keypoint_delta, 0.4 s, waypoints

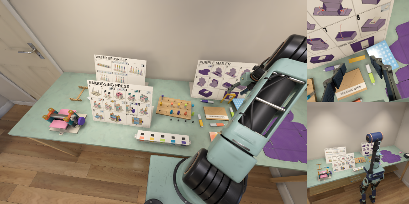R 581 599 540, 6 96 26, 98 -1 -20, 77. Base. Head 6 53. Camera 754, 0 80 60, 100 0 0

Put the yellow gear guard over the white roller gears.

R498539508499500498500500502
